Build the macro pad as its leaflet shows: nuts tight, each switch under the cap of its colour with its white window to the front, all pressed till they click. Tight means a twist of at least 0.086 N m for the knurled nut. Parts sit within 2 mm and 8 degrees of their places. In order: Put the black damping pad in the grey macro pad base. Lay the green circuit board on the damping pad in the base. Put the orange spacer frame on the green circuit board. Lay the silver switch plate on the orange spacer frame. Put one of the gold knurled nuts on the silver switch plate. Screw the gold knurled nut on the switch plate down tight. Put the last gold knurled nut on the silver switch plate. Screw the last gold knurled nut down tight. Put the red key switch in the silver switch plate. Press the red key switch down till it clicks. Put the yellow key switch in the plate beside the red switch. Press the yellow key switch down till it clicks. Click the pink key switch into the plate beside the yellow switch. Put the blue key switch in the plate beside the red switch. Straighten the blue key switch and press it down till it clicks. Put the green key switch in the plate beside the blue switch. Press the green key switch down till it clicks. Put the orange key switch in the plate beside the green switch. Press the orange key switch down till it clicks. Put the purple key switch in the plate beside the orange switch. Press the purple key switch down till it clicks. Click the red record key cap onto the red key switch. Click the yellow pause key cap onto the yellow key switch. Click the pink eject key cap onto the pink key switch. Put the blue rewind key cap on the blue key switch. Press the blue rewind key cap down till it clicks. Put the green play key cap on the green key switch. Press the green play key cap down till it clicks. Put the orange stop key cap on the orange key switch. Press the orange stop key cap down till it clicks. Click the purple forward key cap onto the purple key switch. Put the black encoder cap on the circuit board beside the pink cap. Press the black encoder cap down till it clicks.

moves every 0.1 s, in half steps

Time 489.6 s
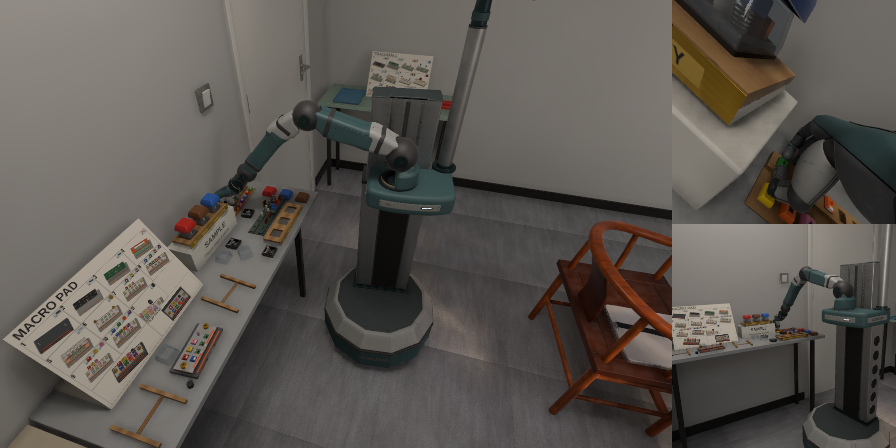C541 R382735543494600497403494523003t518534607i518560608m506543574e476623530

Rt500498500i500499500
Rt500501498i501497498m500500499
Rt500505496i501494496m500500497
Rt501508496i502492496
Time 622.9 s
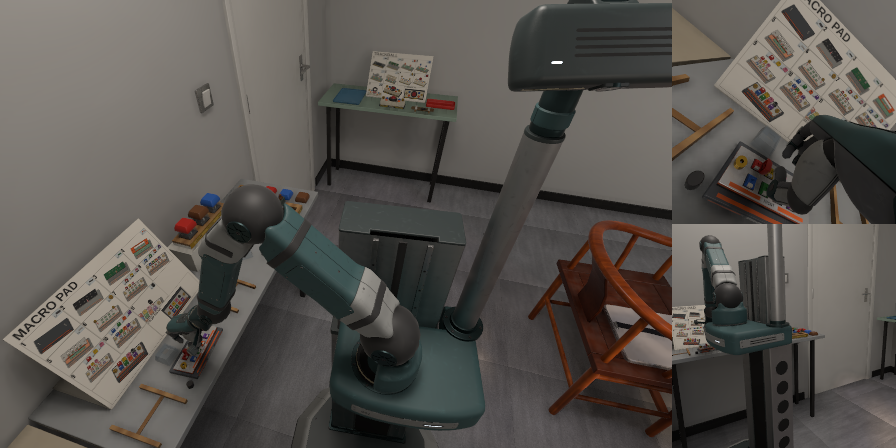C541 R397723381493600497407495536007t518531606i518563608m506543574e465593364

hold
R502500501
hold
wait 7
B498500500
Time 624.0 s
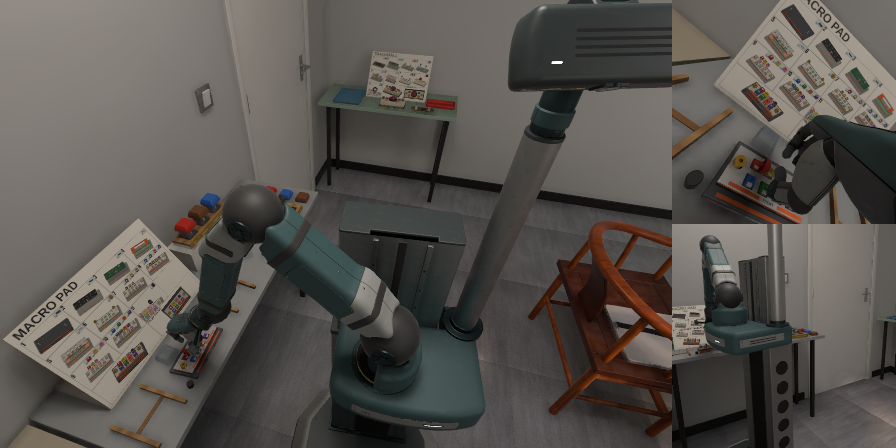C541 R397723382493600498407495536007t518531606i518563608m506543574e465593364

B490500500
B479500500
B468500500
R500500503 B458500500
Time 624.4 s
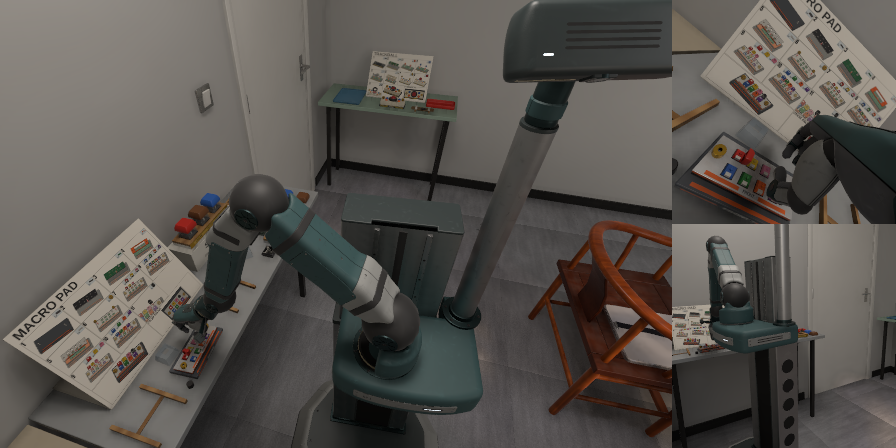C541 R399723391493600498407495536007t518531606i518563608m506543574e467593372

B449500500
B441500500
B435500499
B431500499
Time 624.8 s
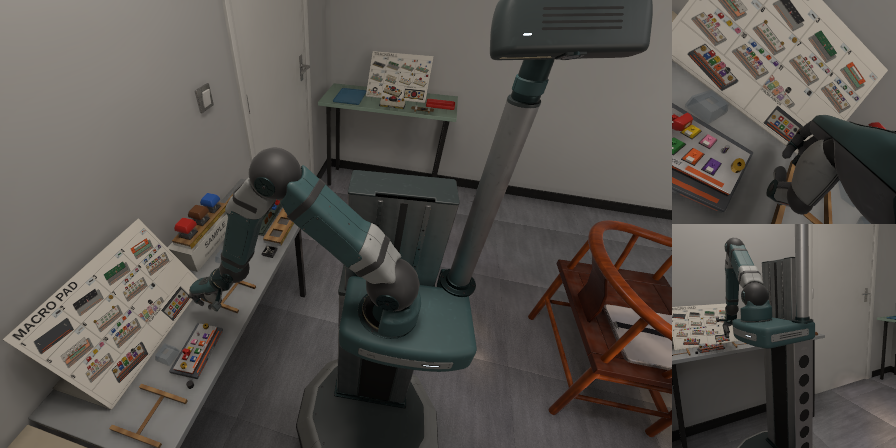C541 R402723412493600498407495536007t518531606i518563608m506543574e470593395

B429500499
B430500500
B432500500
B436500500
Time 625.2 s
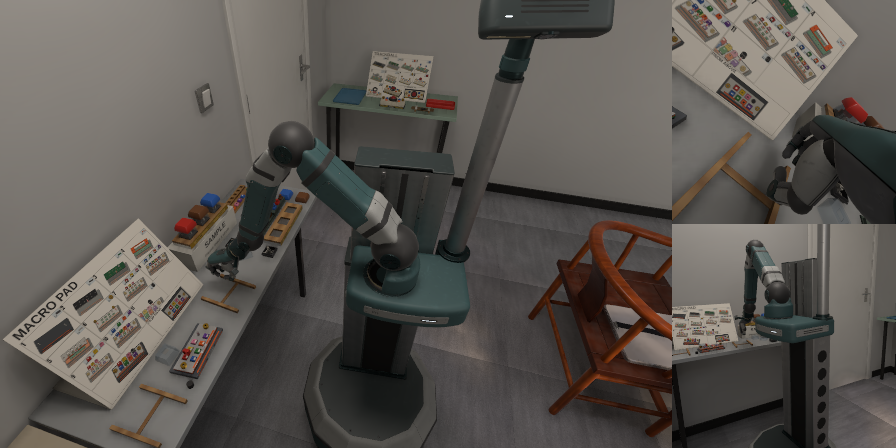C541 R408723444493600497407495536007t518531606i518563608m506543574e475593424

B441500500
B448500500
B457500500
B468500500
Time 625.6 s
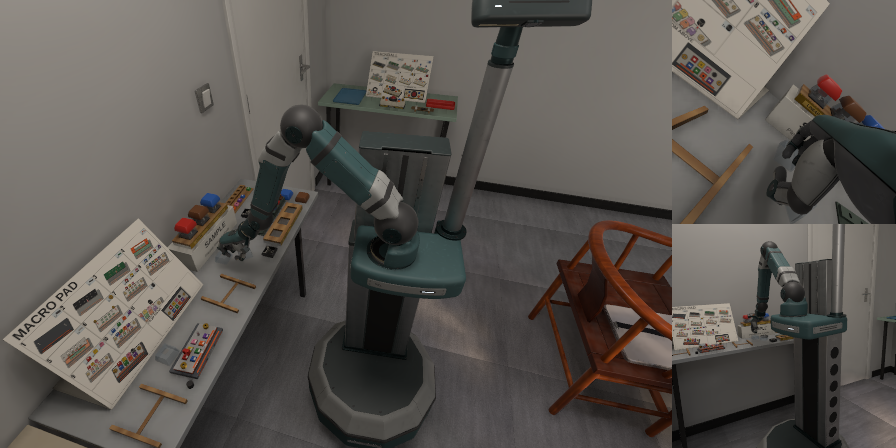C541 R411723463493600497407495536007t518531606i518563608m506543574e479593445

B479500500
B490500500
hold
hold
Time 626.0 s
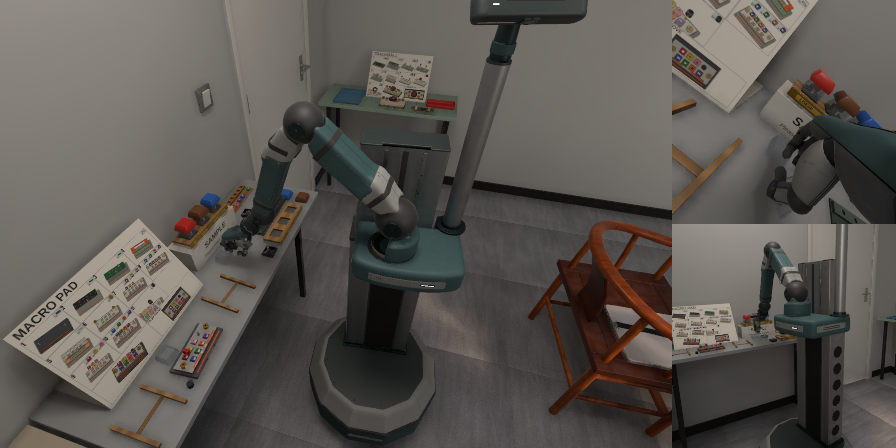C541 R412723468493600498407495536007t518531606i518563608m506543574e480593451

hold
hold
R497500479496500502500t499497500i499503500
R492500454495498503500
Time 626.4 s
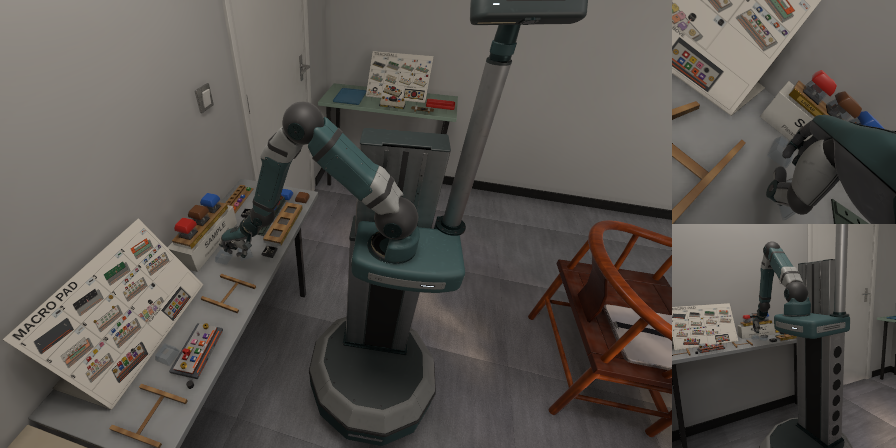C541 R411723465493600496407495536009t517530606i518564608m506543574e480593450

R487500429491498505500t500497500
R484500413486498507500
R483500399486498507500
R482500394484496507500
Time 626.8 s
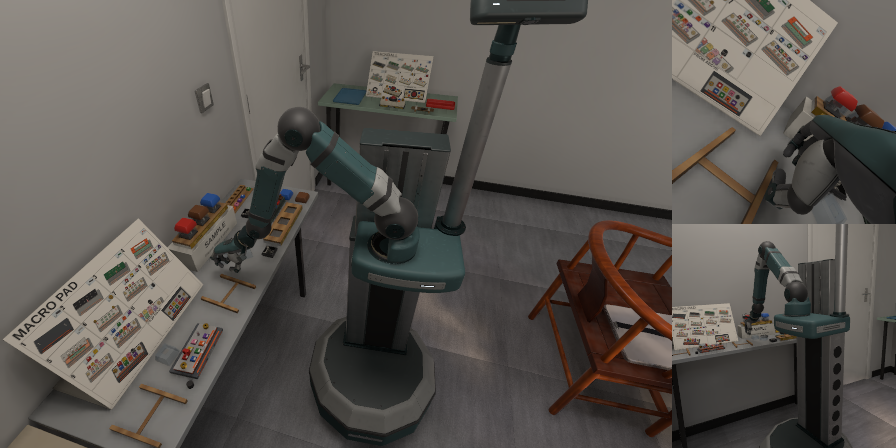C541 R408723447488598487406493535012t517528606i517566608m506543574e478593443

R480500392484496507500
R482500391482496506500
R480500390482496506500
R480500390482496503500
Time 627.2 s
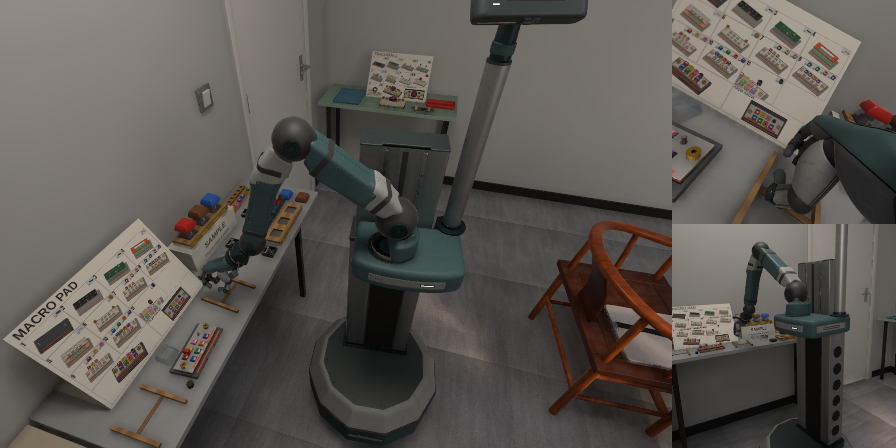C541 R404723425485596475406494533012t518528606i517566608m506543574e475594433

R480500390482498503500
R482500391482498503500
R482500391482498503500
R483500392480498502500
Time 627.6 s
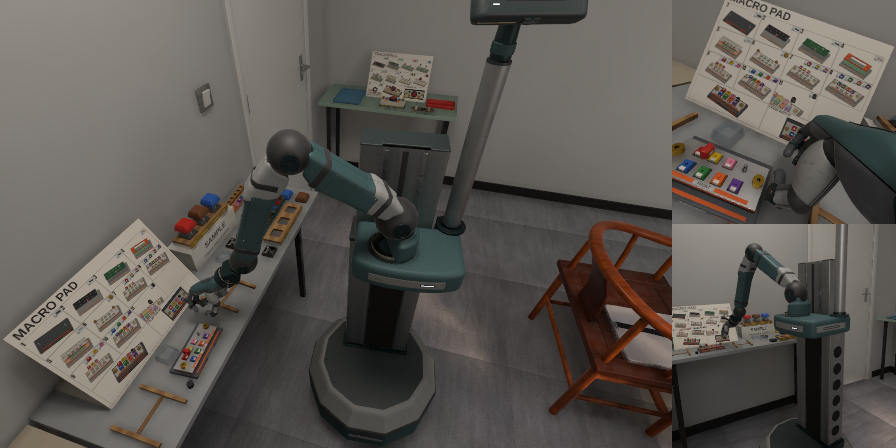C541 R400723403484591463405497532012t518528606i517566608m506543574e474597423

R482498397482498500500
R485500406484498500500
R489506429487500500500
R493510452492500501500
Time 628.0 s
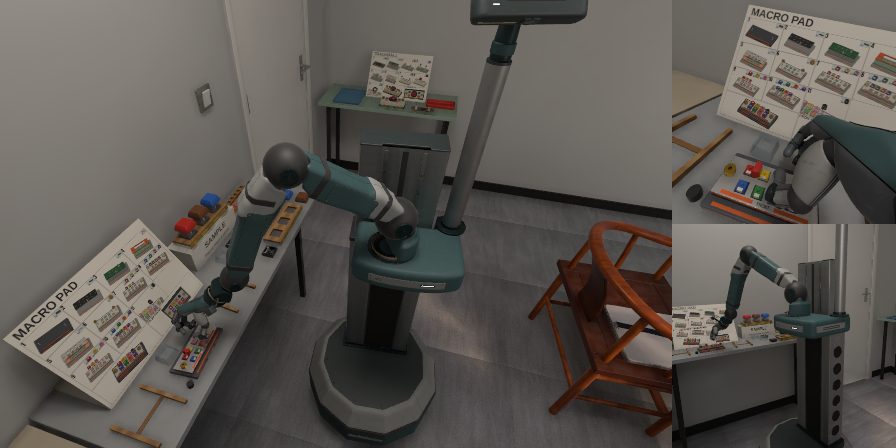C541 R397724385485587454405500532012t518528606i517566608m506543574e473601415

R496508476
R499502492499500502500
hold
hold
hold
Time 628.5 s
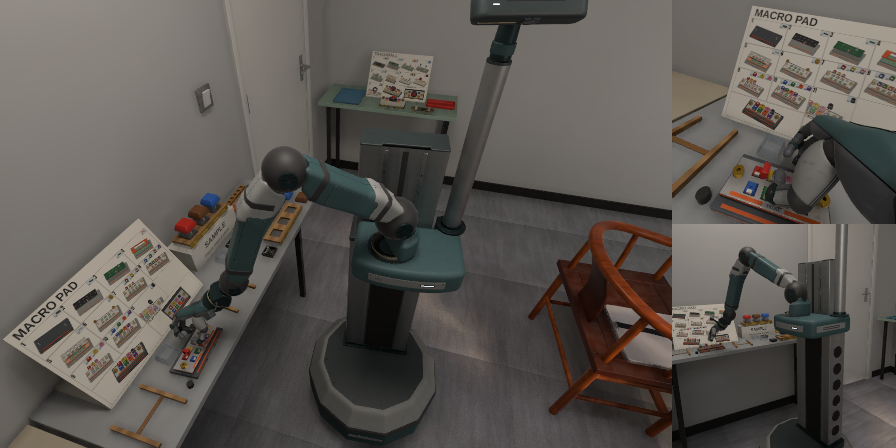C541 R396724383484587452405500532012t518528606i517566608m506543574e472602413

hold
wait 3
R499510486496502502500
R496520473492502504500
R495528472493502502500
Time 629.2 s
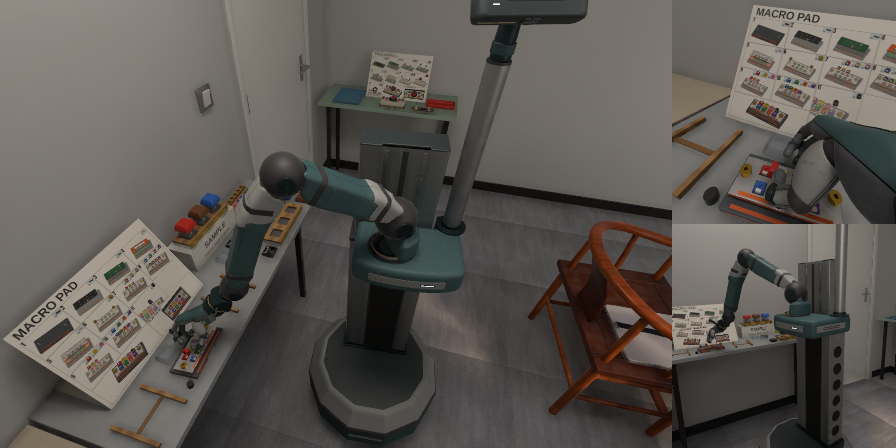C541 R396726381483585450405500532012t518528606i517566608m506543574e471604411

R494528479496500502500
R499524489
R498516493
R500508497
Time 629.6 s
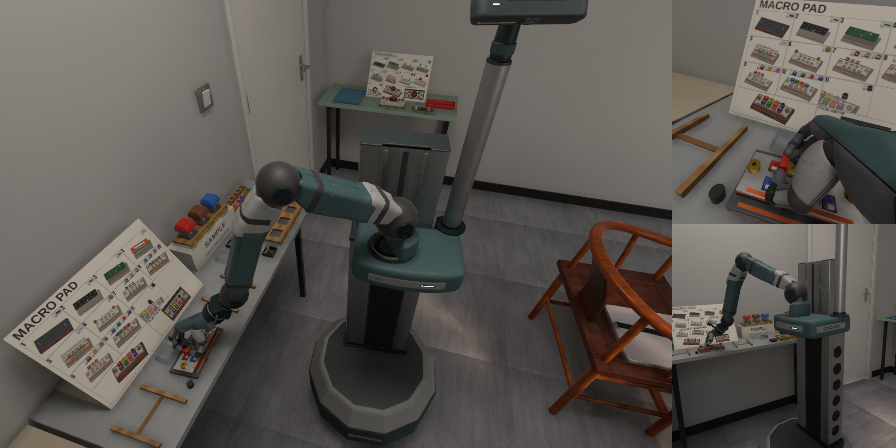C541 R395731378483584448405500532012t518528606i517566608m506543574e468609409

hold
hold
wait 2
Rt500505500i501495500
hold
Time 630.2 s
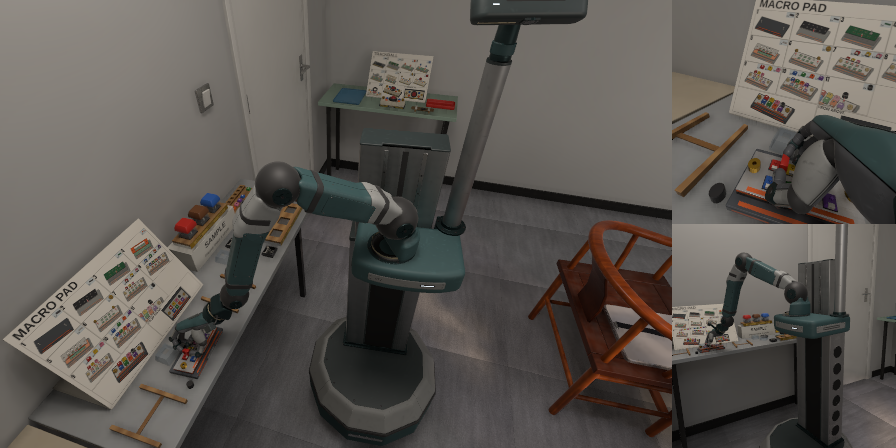C541 R395731378483584448405500532009t518530606i518564608m506543574e468609409

Ri501495500
Rt500499500i500495500
Ri500499499
Rt500501498i500497498m500500498
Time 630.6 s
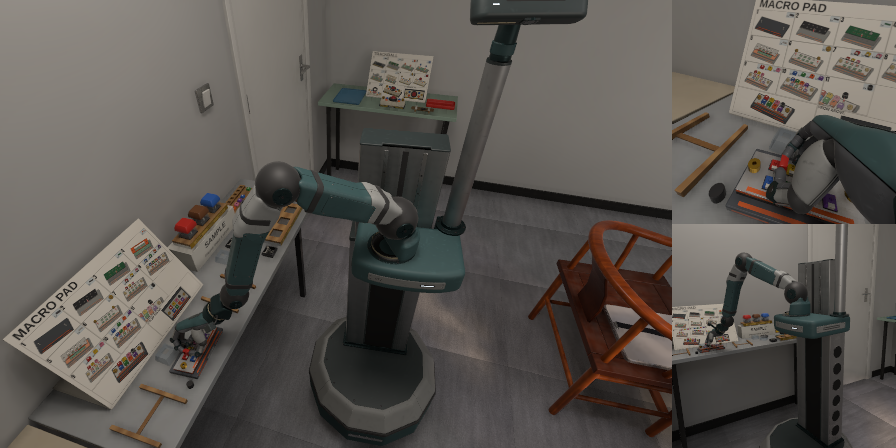C541 R395731378483584448405500532007t517530607i518561608m506543574e468609409

Rt500504498m500500497
Rt501505498i501496499m500500497
Rm500500497
Rm500500497
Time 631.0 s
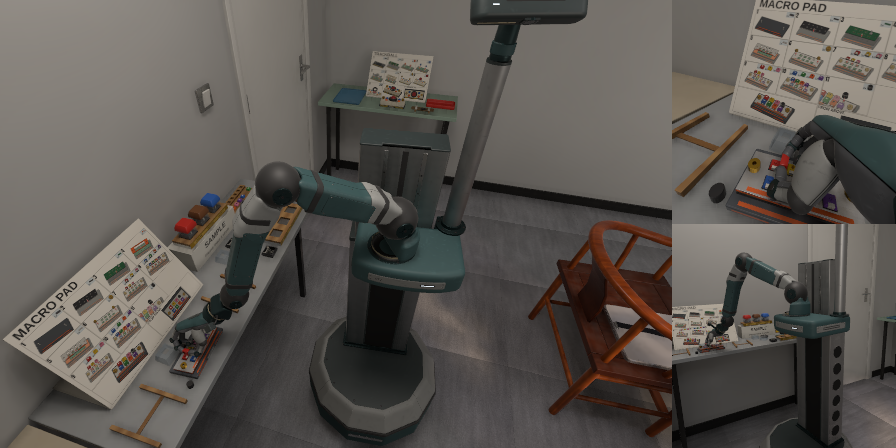C541 R395731378483584448405500532005t518532606i518561608m507543569e468609409

Rm500500497
Ri500495498m500500497
hold
Rm500500497
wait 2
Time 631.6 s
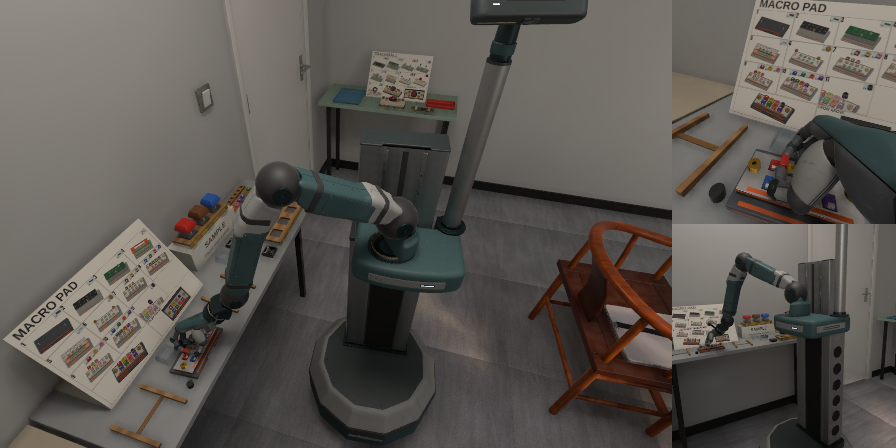C541 R395731378483584448405500532005t518532606i518561608m507543566e468609409

R500492500m500501498
R500484500
R500476500
R500472500
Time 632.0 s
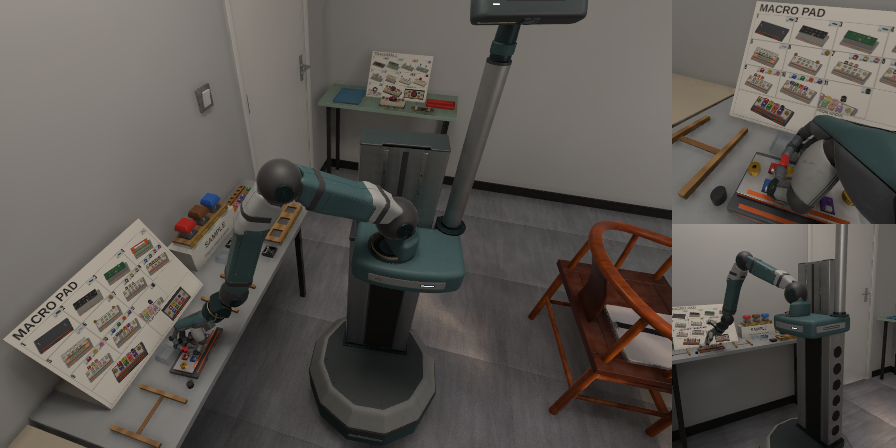C541 R395728378483584448405500532005t518532606i518561608m507544563e470607410

R500466500
R498466499
R500478500
hold
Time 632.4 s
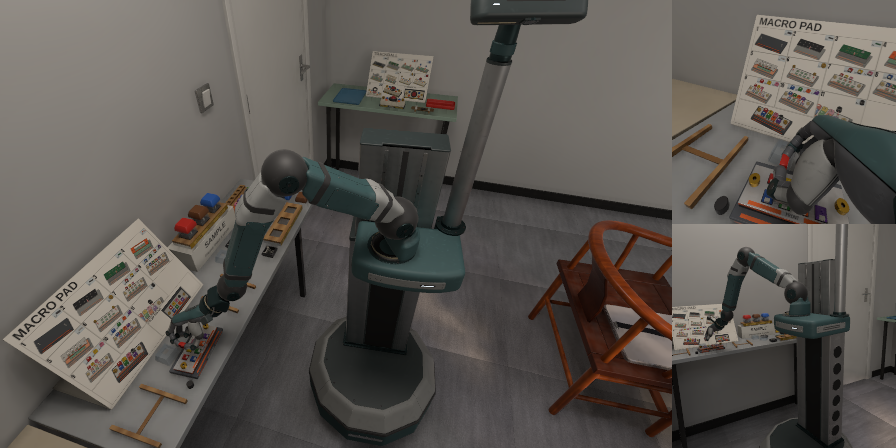C541 R395722378482584448405500532005t518532606i518561608m507544563e472602411

hold
hold
hold
R505500519507498501500
R508500543513494503500
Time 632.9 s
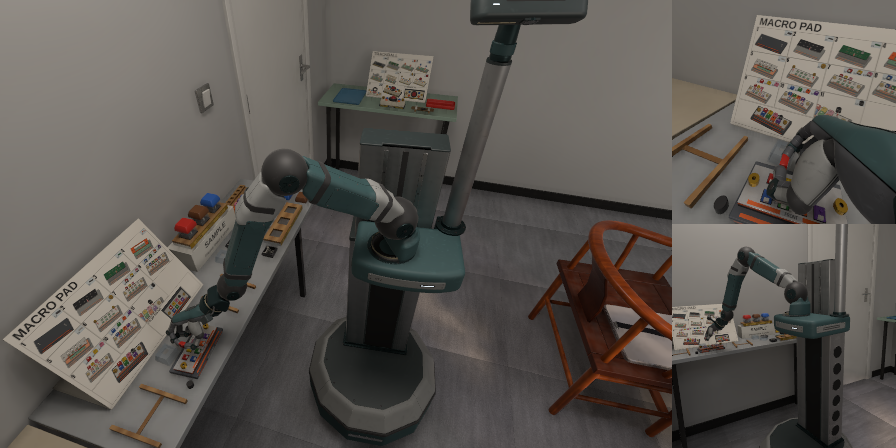C541 R395722378483584449405500532005t518532606i518561608m507544563e472602411

R512500570522492505500
R514502590529488506500
R516504599533486504500t499503499m500501499
R518504603534486503500
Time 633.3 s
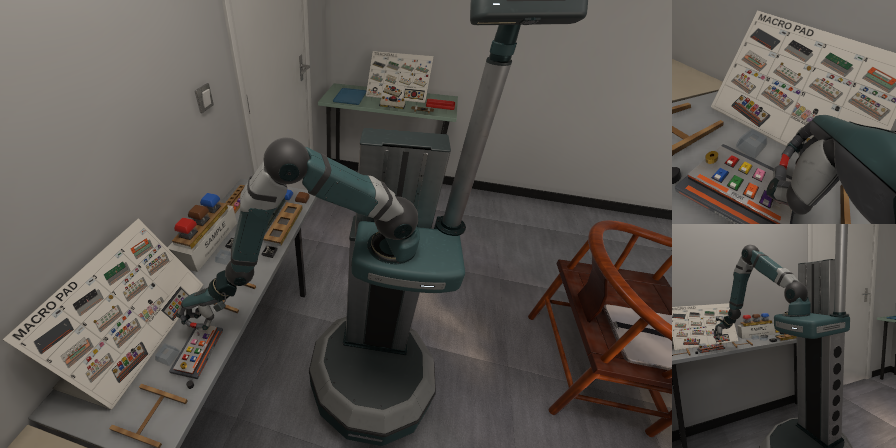C541 R398723396483592465403490523006t518532606i518561608m507545563e473599419

R521504606536486501500
R522504607536486501500
R525504604536486501500
R531504604535484498500
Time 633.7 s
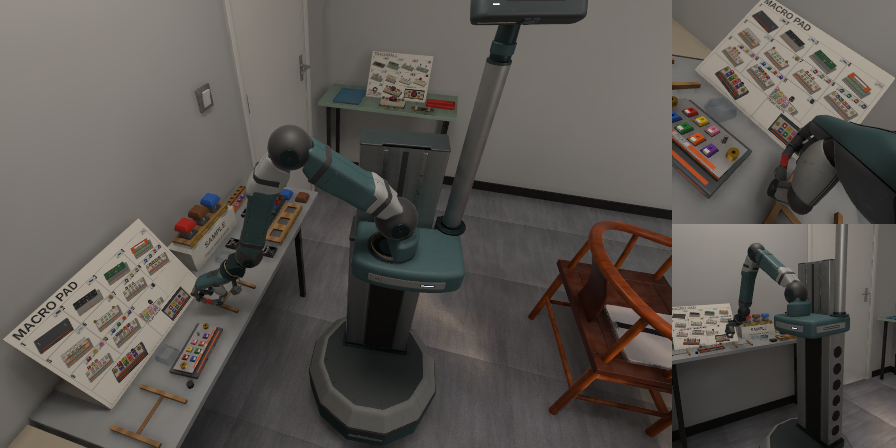C541 R402724416484597485402485512006t517532607i518560608m507545562e474596428

R536504600537484497500
R537502599537484497500
R541504594535484495500
R547506594535484493500
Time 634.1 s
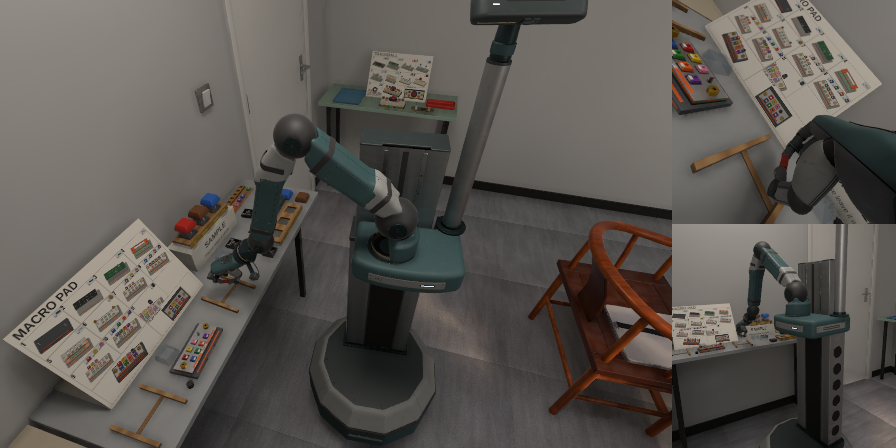C541 R410725437486599508401486496006t517532607i518560608m507545562e476594436

R549506591535484493500
R551504589535484493500
R550508586533484491500
R545514580529486490500
